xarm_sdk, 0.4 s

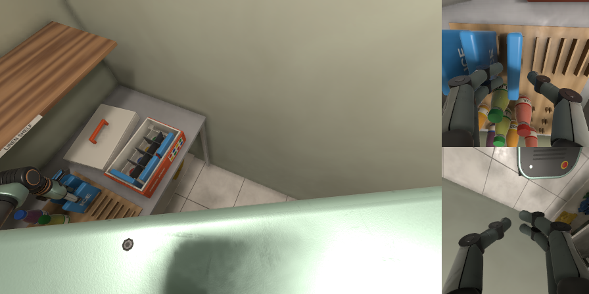R 183 -237 854, 15 0 -99, -1 100 0, 12, tips 0 -15 146, 12 14 147, -12 14 147. L 331 569 921, 3 5 -100, -53 -84 -6, 37, tips 0 27 145, 12 -27 147, -12 -27 146. Base. Camera 113 -4 1686, 44 -4 -90, -10 -100 0
right.set_servo_cartesian([183.1, -236.8, 853.7, 179.9, 8.5, -179.7])
right.set_gripper_position(79)
right.move_thumb(0.0, -15.1, 145.6)
right.move_index(11.5, 13.7, 146.7)
right.move_middle(-11.5, 13.7, 146.7)
left.set_servo_cartesian([331.2, 568.7, 921.4, -176.4, 0.2, -32.3])
left.set_gripper_position(250)
left.move_thumb(0.0, 27.4, 145.4)
left.move_index(11.5, -26.8, 146.8)
left.move_middle(-11.5, -26.7, 146.5)
base.move(0.0, 0.0, 0.0)

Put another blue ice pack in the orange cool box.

right.set_servo_cartesian([183.0, -236.9, 853.6, 179.8, 8.5, -179.7])
right.move_thumb(0.0, -14.7, 145.8)
right.move_index(11.5, 14.1, 147.0)
right.move_middle(-11.5, 14.1, 147.0)
left.set_servo_cartesian([330.3, 570.9, 918.0, -176.5, 0.2, -31.3])
left.set_gripper_position(251)
left.move_thumb(0.0, 27.9, 145.3)
left.move_index(11.5, -27.2, 146.7)
left.move_middle(-11.5, -27.1, 146.4)
base.move(0.1, 0.0, 0.0)
